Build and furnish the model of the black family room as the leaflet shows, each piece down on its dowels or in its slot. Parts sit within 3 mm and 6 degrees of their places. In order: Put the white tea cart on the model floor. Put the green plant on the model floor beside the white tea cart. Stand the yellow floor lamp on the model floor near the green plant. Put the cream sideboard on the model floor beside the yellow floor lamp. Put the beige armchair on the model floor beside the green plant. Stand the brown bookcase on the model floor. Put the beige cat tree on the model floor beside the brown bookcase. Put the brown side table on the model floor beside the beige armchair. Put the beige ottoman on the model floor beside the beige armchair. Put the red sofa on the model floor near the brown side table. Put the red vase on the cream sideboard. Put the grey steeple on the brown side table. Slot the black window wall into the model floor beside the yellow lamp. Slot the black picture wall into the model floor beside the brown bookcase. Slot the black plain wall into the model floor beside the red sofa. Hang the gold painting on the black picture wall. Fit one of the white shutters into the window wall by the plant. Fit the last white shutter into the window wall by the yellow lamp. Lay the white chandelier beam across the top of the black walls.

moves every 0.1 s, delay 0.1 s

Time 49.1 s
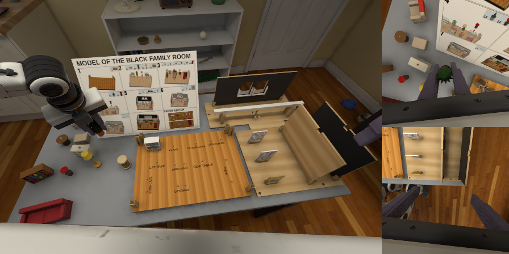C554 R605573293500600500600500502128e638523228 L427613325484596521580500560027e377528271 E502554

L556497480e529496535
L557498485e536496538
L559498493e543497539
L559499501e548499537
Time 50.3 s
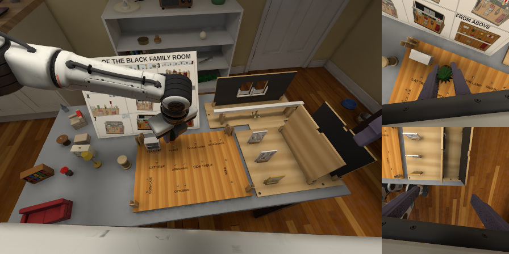C554 R605573293500600500600500503128e638523228 L483624326484597520580501560027e422534303 E502554

L500514500
hold
hold
L499500500
L499502501501500500500
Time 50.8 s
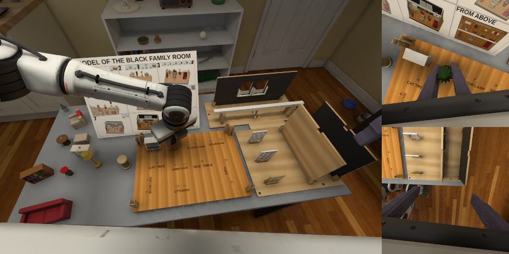C554 R605572293500600500600500502128e638523228 L482629326484597521580500560027e423537303 E502554

L499503501
L500504500
L500505500
L500506500
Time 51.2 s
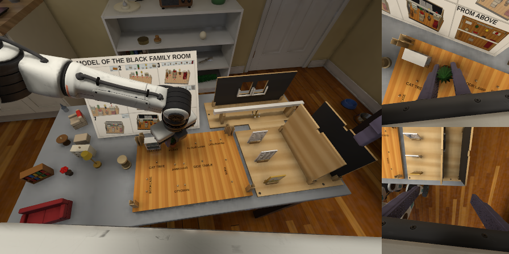C554 R605572293500600500600500502128e638523228 L482630326484596522580500560027e424537303 E502554

L500505500
hold
hold
L500501500500500500512
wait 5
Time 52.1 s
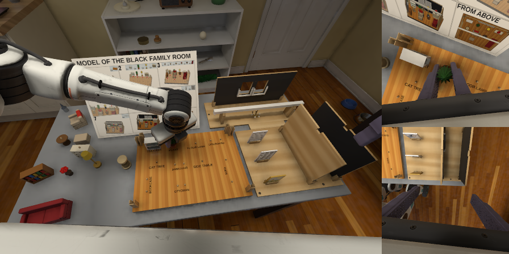C554 R605572293500600500600500502128e638523228 L482632326484596522580500560027e424539303 E502554

hold
hold
L500497500
L502487497
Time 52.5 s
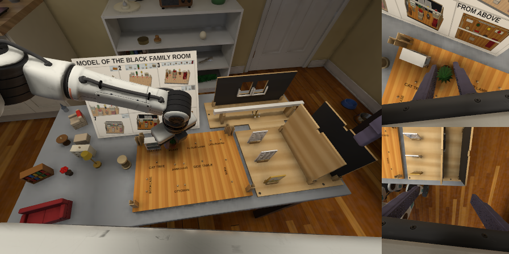C554 R605572293500600500600500502128e638523228 L482632326484596522580500560039e424539303 E502554

L504476494
L505470493
L505469493
L504469493e502482500
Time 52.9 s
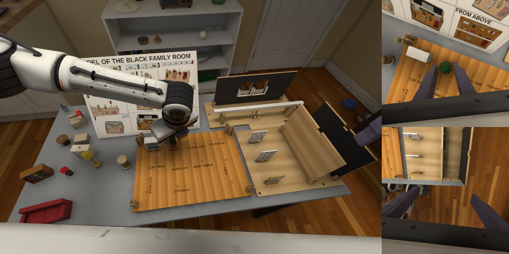C554 R605572293500600500600500502128e638523228 L484623324485596522580499560039e423534303 E502554

L503470494e500479499
L499471495
L490475496499500500503
L477483495498500499500
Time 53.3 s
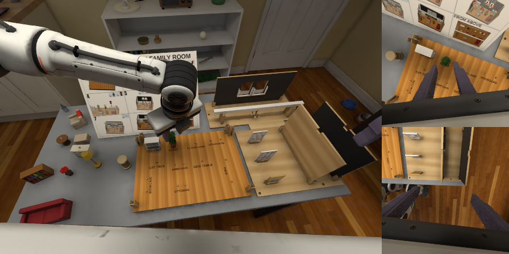C554 R605572293500600500600500502128e638523228 L485610321484596522580499560039e422526302 E502554

L464494493497500498500
L455500492496500497500
L448502490495500497500
L444503489494500497500e445502465
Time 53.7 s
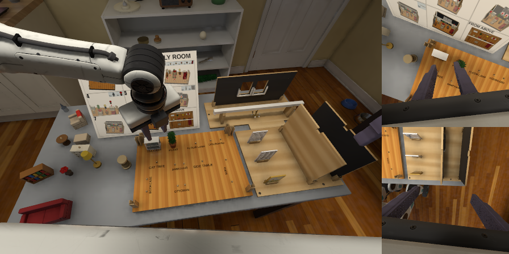C554 R605572293500600500600500502128e638523228 L467606318489598517580499559042e399525292 E502554

L443503489494500497500e446501458
L442502489494500496500e450505452
L442502488493500496500e457509450
L444502489494499497500e465508451
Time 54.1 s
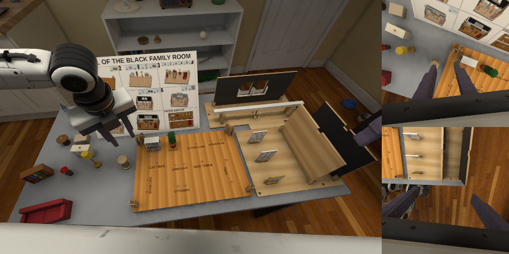C554 R605572293500600500600500503128e638523228 L445607313494599510581499559042e381527277 E502554

L446503489495499498500e473508454
L452504491496500498500e480507459
L459507492496500499500
L474514495498500500500
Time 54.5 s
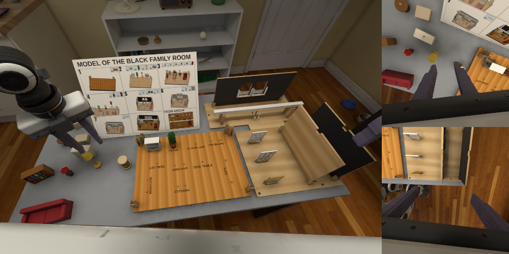C554 R605573293500600500600500502128e638523228 L422609308500600502580499560042e368531256 E502554

L487518498499500500500
L495513500
hold
hold
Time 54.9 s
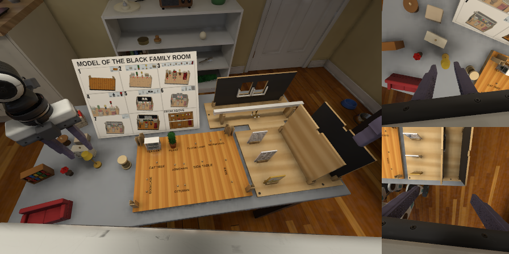C554 R605573293500600500600500502128e638523228 L414614307500600500580500560042e367533251 E502554

L500500500
L500502500
L500510500
L501518500
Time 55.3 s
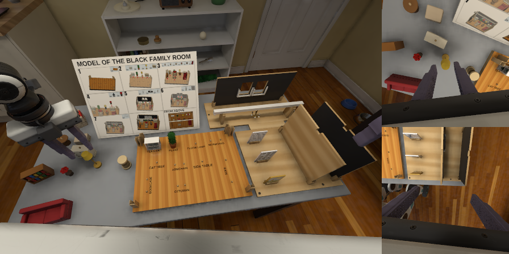C554 R605573293500600500600500502128e638523228 L414615307500600500580500560042e367533251 E502554

L501522499
L500523499
L500520500
L500515501
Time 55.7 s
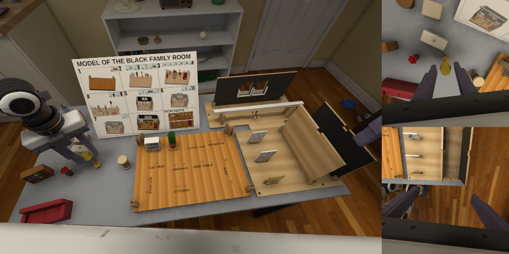C554 R605573293500600500600500502128e638523228 L414625307500600500580500560042e367535253 E502554

L500508500
hold
hold
L500500500500500500480
hold
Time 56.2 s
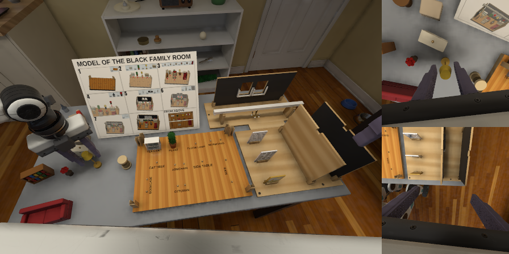C554 R605573293500600500600500502128e638523228 L414628307500600500580500560042e368536254 E502554

hold
hold
hold
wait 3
L500487500
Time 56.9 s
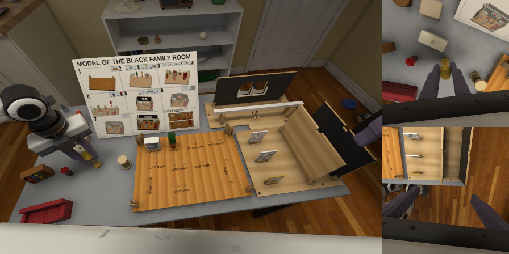C554 R605573293500600500600500502128e638523228 L415628307500600500580500560027e368536254 E502554

L500473500
L504468499
L510470497
L520475495e503491507
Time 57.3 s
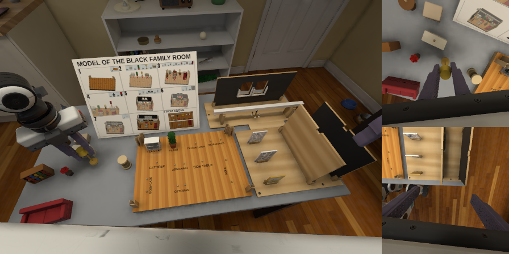C554 R605573293500600500600500502128e638523228 L416617307500600500580500560027e367534252 E502554

L530480493e506489515
L541488491
L550495488
L556499488
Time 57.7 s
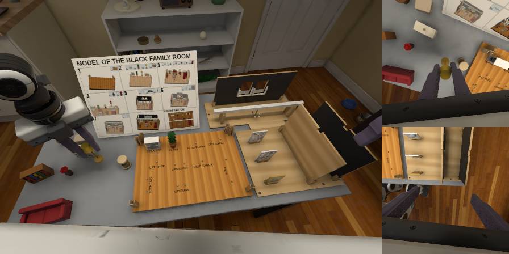C554 R605572293500600500600500502128e638522228 L428609304500600500580500560027e370530258 E502554

L559501490
L561501496
L561502502
L560503511e550496544
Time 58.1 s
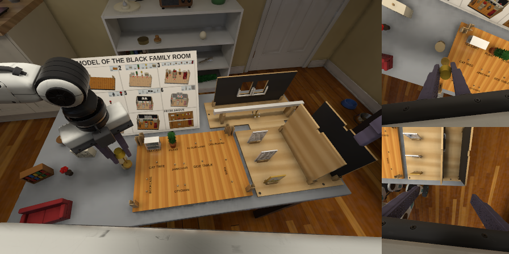C554 R605572293500600500600500502128e638522228 L457609300499600500580501560027e389528284 E502554

L558503518
L555504527
L552505533
L548505536
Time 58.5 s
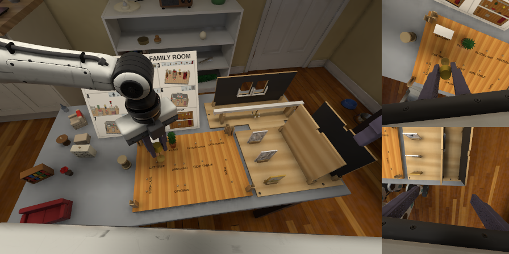C554 R605572293500600500600500502128e638522228 L479611307499600499580501560027e407528297 E502554

L545505537
L540506533
L533508528e536505506
L520515520
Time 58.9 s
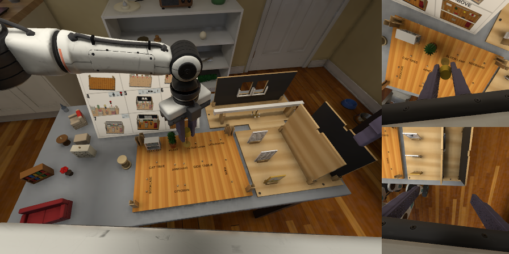C554 R605572293500600500600500502128e638522228 L501614323500600499580501560027e432533304 E502554

L509520512
L502514506
hold
hold
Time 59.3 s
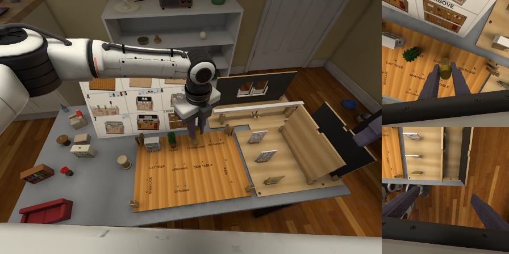C554 R605573293500600500600500503128e638523228 L505620327500600500580500560027e435536304 E502554

hold
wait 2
L500501500
L500503500
L500505500
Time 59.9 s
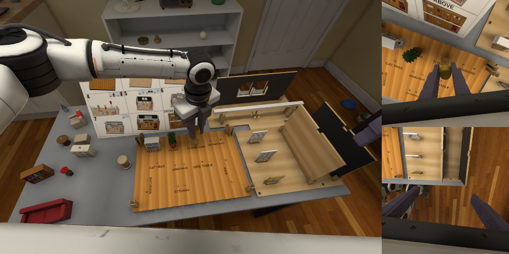C554 R605573293500600500600500502128e638523228 L505620328500600500580500560027e435536305 E502554

L500505500
L500505500
L500505500
hold
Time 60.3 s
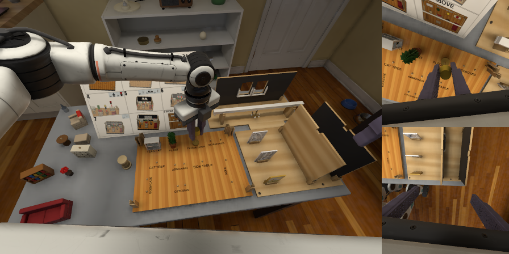C554 R605573293500600500600500502128e638523228 L505622328500600500580500560027e435537304 E502554

L500501500
hold
hold
L500501500500500500513
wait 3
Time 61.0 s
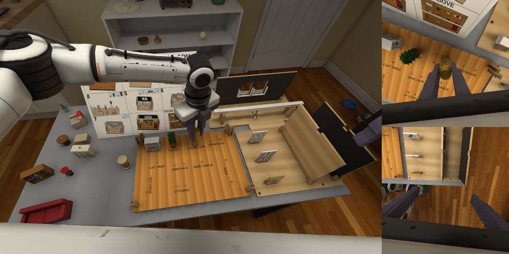C554 R605573293500600500600500502128e638523228 L505623328500600500580500560027e436538305 E502554

hold
hold
L500493500
L500480500
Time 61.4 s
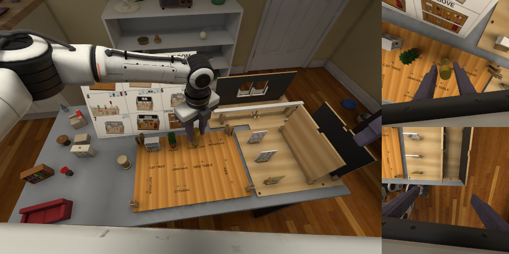C554 R605573293500600500600500502128e638523228 L505623328500600500580500560040e436538304 E502554

L500471500
L500469500
L492474500500501500500
L480482499500502500500e479486497
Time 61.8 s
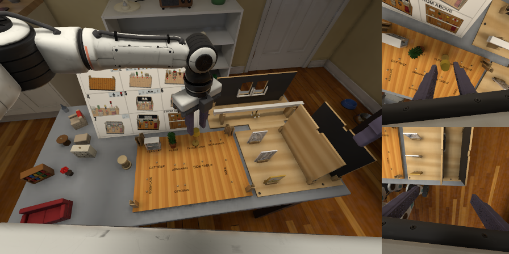C554 R605573293500600500600500502128e638523228 L505611328500600500581500559040e434533304 E502554

L468491497500504500537
L459499496500505500500
L452504495500507500500
L446505495499509501500
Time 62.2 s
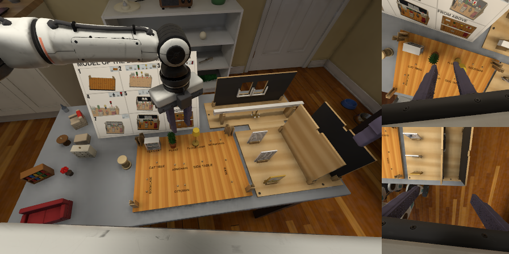C554 R605573293500600500600500502128e638523228 L489608326501600501584499554040e421529302 E502554

L442506495499510501500e451499479
L442506494499510500500e452500475
L442505494500511501500e455502472
L441506495500511501500e460502470
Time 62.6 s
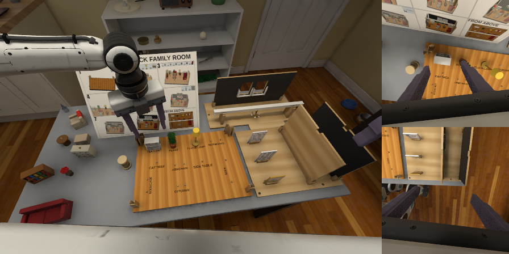C554 R605573293500600500600500503128e638523228 L461610323501600501592499538077e394530289 E502554

L441506495499511501500e462500467
L442505495499511501500
L442505494500511501500
L441506494500511501500
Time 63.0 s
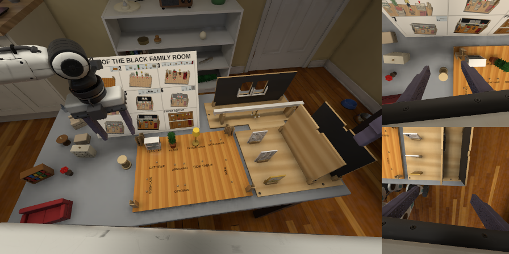C554 R605572293500600500600500502128e638523228 L438612321501600500597499524077e382530277 E502554

L442506495500510501500
L445506495499509501500
L450506496499507501500
L456507497500506501500
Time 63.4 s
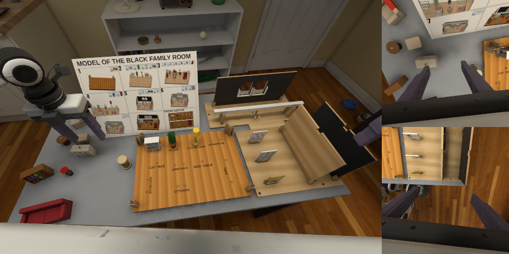C554 R605572293500600500600500502128e638523228 L413615319500600500600500509077e371533260 E502554

L467512497500504500500
L481518498500502500500
L492517500
hold
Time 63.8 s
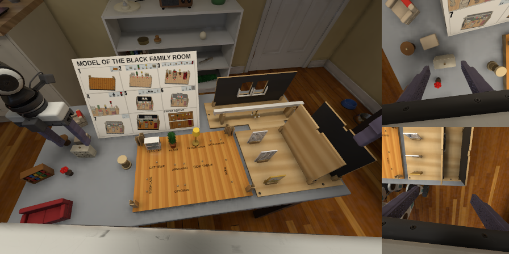C554 R605572293500600500600500502128e638523228 L401622317501600500600499504077e367535253 E502554

hold
hold
hold
L500511500e501499505
L501521500
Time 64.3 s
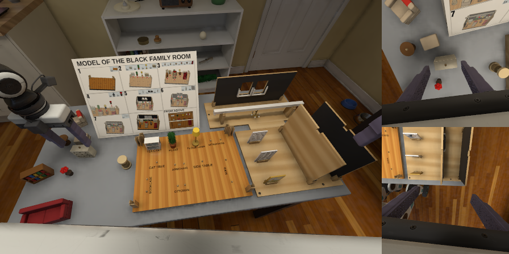C554 R605572293500600500600500502128e638523228 L401622317500600500600500504077e367535253 E502554

L500524500
L500524500
L500520500
L500515500
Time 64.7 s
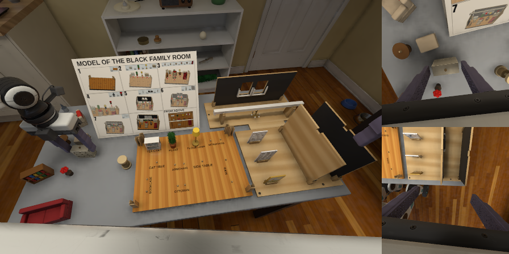C554 R605572293500600500600500503128e638523228 L401632317500600500600500504077e369537256 E502554

L500508500
hold
hold
L500500500500500500481
hold
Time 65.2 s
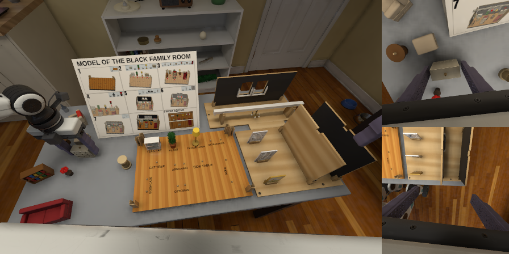C554 R605573293500600500600500502128e638523228 L401636317500600500600500504077e369538257 E502554

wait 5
L500500500500500500496
hold
hold
L500487500
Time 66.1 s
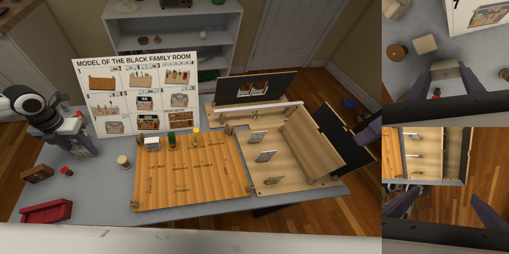C554 R605573293500600500600500502128e638523228 L401636317500600500600500504061e369538257 E502554

L500474500
L504468501
L508469501
L516472502500499501500
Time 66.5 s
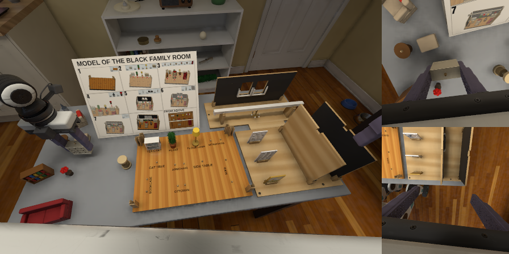C554 R605572293500600500600500502128e638523228 L402625318500600500600500504061e368535254 E502554

Re500500500 L526475502e505491511
L537480504
L546485505
L553488506499499499500
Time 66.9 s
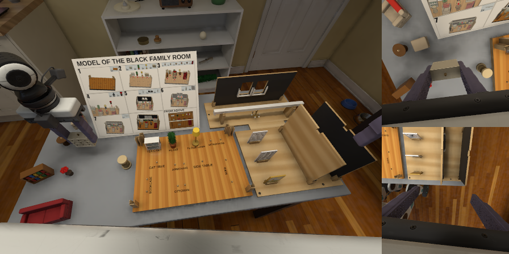C554 R605572293500600500600500502128e638523228 L415615319499600501600501505061e372532263 E502554

L557489506
L559489506500499499500e527493538
L559489506500498500500e533491539
L559489506e536492537
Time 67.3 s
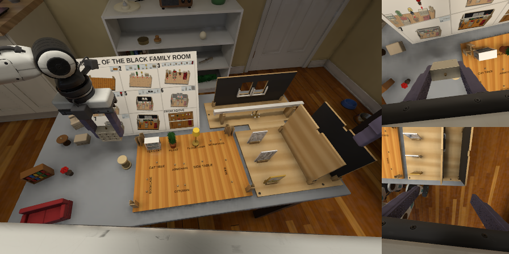C554 R605573293500600500600500503128e638523228 L437611322500600500600500507061e380531275 E502554

L558489506500499499500e539494534
L558488507501499499500e541494531
L558489506501499499500e544494528
L559489506500499499500
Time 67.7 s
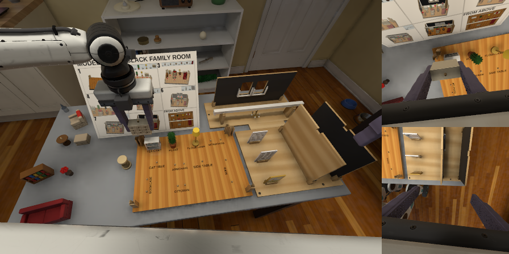C554 R605572293500600500600500502128e638523228 L463606325499600500600501509061e397527291 E502554

L559489507500499499500
L558489506500498499500
L558489506
L558489506501499500500e554494509
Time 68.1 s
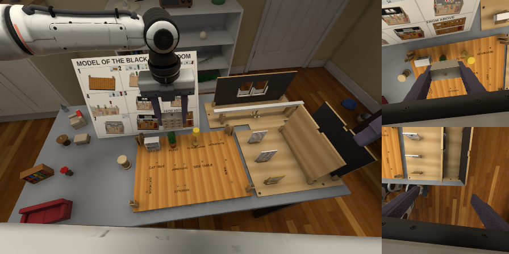C554 R605572293500600500600500502128e638522228 L489601327500600499599500511061e419526301 E502554

L558490506e557494505
L556498507501499499500e555500501
L551509506
L534523505
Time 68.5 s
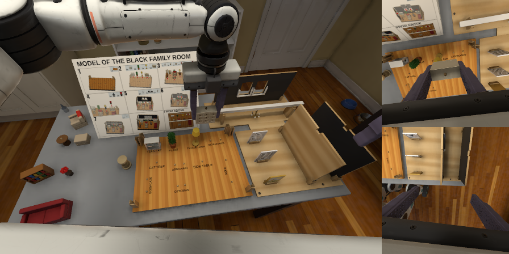C554 R605573293500600500600500502128e638523228 L517599331500600499599501513061e451526304 E502554

L517534503
L506537502
L501535501
L499533501
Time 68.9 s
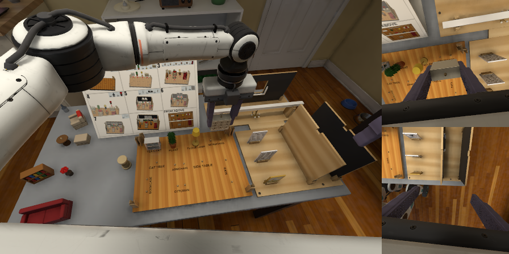C554 R605573293500600500600500503128e638523228 L525612331500600500599500513061e456535303 E502554

L499532500
L499529500e505513499
L500524500
L500514500
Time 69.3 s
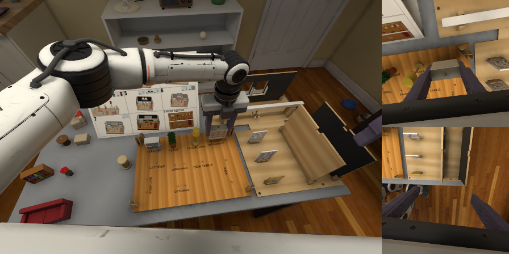C554 R605573293500600500600500502128e638523228 L524625332500600500599500513061e457540303 E502554

hold
hold
hold
L500500500
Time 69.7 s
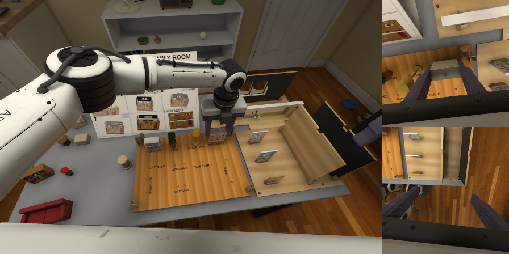C554 R605573293500600500600500502128e638523228 L524628332500600500599500513061e458542302 E502554

L500502500
L500504500499499500500
L501504500
L501504500
L500504500
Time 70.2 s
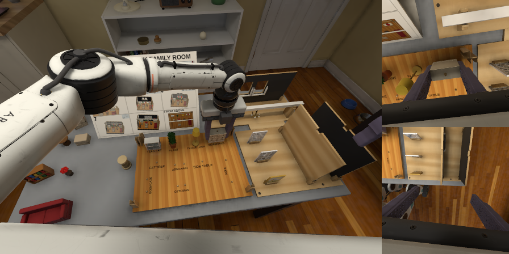C554 R605573293500600500600500502128e638523228 L525630332500600499599500514061e458543302 E502554

L499504500
L500503500
L500501500
hold
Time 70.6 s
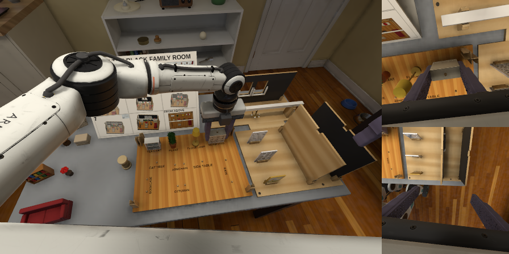C554 R605573293500600500600500502128e638523228 L525631332500600499599500514061e458544302 E502554

hold
L500500500500500500510
L500500500500500500509
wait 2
L500498500
